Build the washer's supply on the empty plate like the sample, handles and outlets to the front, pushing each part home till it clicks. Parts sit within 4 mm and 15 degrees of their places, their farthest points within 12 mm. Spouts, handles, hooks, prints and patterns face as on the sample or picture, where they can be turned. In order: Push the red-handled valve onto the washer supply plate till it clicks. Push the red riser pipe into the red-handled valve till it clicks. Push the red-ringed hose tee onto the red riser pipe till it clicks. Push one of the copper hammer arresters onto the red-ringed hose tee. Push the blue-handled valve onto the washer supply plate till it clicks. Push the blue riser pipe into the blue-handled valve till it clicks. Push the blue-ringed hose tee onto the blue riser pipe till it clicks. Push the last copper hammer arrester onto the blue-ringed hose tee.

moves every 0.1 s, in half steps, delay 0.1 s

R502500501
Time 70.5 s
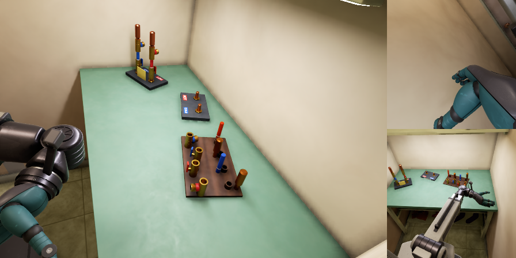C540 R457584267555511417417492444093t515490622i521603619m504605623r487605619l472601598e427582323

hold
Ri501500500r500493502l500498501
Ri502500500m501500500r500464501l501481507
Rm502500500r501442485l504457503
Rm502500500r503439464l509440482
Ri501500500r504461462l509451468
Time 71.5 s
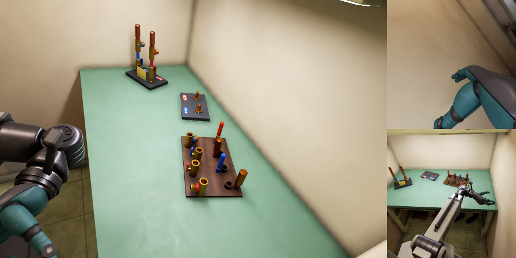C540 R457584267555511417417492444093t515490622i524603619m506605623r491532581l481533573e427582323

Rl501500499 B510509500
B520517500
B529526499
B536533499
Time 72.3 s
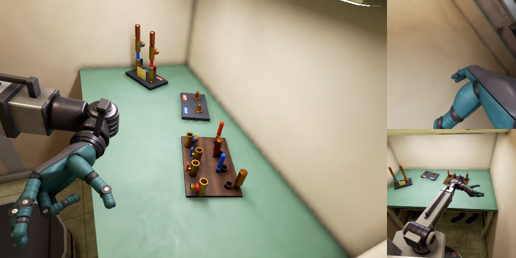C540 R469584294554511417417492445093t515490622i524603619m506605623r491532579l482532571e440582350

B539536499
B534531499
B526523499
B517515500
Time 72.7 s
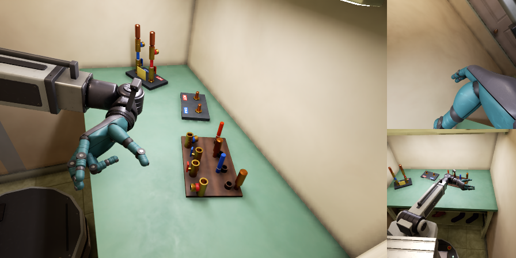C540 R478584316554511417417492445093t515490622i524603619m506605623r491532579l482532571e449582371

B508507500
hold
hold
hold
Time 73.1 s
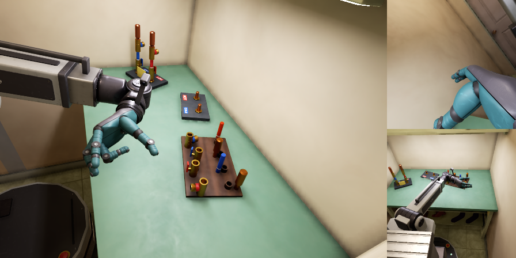C540 R481584321554511417417492445093t515490622i524603619m506605623r491532579l482532571e452582376

hold
R506502502501492502500t500502500i500499500m500499500
R510504501501482502500t500505500i500496501m500495500
R521506506501474504500t500508500i500493502m500492500
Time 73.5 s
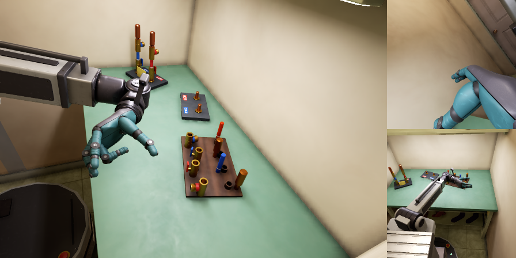C540 R481584320556512418418491443093t515490622i524603619m506605623r491532579l482532571e451582376

R533510509503470505500t500510500i500491503m500490500
R549514512502466507500t500511500i500491503m500489500
R558518515502464507500t500511500i500491502m500489500
R562522518502462507500t500510500i500491501m500490500
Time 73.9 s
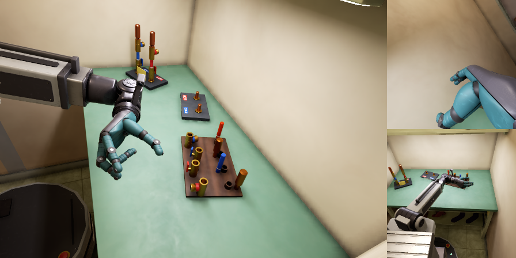C540 R489586323572515432433489427078t515501622i524594622m506594623r491532579l482532571e446583376

R561522520500462506500t500502500i500495501m500495500
R558524521500464506500t499500500i500496500m500496500
R554526522500464506500t500499500
R551526525498462506500t500502500
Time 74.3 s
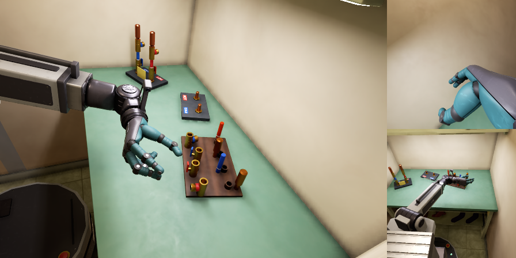C540 R502591328587519454456487411062t515508622i524585623m506585623r491532579l482532571e446586374

R547526526498462506500t500501500i500501500
R543528525496462505500t500507499i500497500m500496499r500499498l501500499
R540530526497462503500t500501500i500499500m501500500r500500499l501500500
R536530527498462501500t500503500m500499500
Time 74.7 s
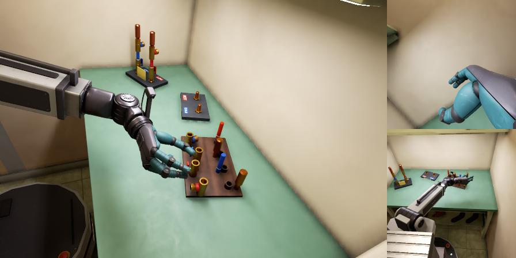C540 R513597334596522480483484403058t515510622i524584623m506583623r491531578l482532571e445590371

R532528528498462501500t500499500m500502500
R526528526497462503500
R519528526499462504500
R515528527501462504500
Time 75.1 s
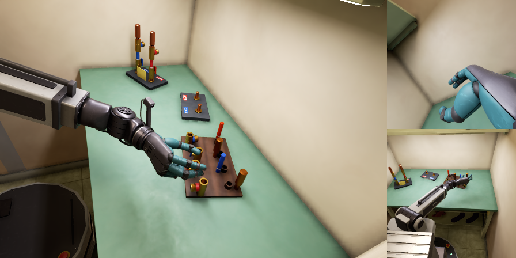C540 R520603341597523507511482402056t515512622i524583623m506583623r491532578l482532571e444595365

R513526529503466505500
R508516517501480504500
R503506505499492502500
hold
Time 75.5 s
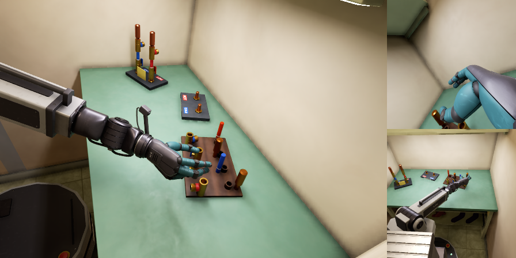C540 R523608347592525529533483407057t515512622i524583623m506583623r491532578l482532571e443597360

hold
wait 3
R504502499
hold
R502500501
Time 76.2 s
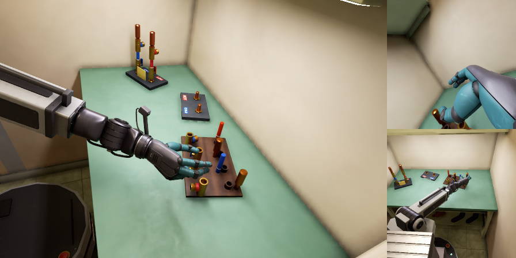C540 R523608347592525530534483408057t515512622i524583623m506583623r491532578l482532571e443597360

hold
hold
R501500502
R503500511500496500500
R507498525501488502500
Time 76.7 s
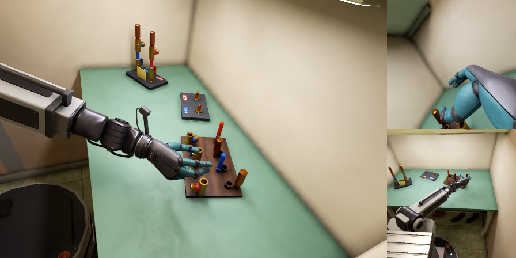C540 R523608348592525530535483408057t515512622i524583623m506584623r491532578l482532571e443597360

R511498543501482504500
R509502557500478506500
R506508564501474511500
R503516568501472519500
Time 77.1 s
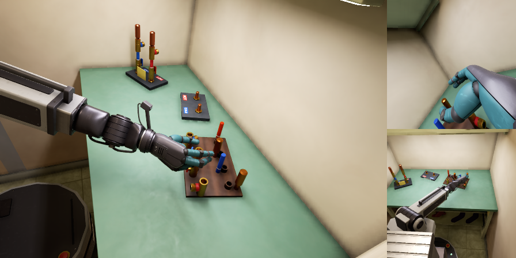C540 R524608358586529543548485414057t515512622i524583623m506584623r491532578l482532571e443596362

R499524562501476525500
R494532550498482529500
R488536534494492534500
R485536516493502533500
